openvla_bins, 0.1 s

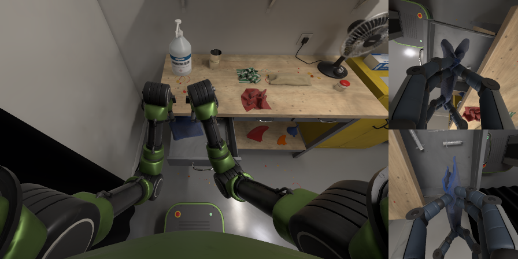R 2 -58 704, -8 53 84, 1 85 -53, 1, tips 0 -9 144, 12 10 145, -12 8 146. L -109 -58 704, 8 52 85, -11 -84 52, 0, tips 0 8 144, 12 -8 145, -12 -8 147. Base. Head 0 58. Camera 1645, 0 -53 -85

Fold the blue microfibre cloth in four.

128 128 128 128 128 128 0 128 128 128 128 128 128 128 128 128 128 128 128 128 128 128 0 128 128 128 128 128 128 128 128 128 128 128 128 128 128
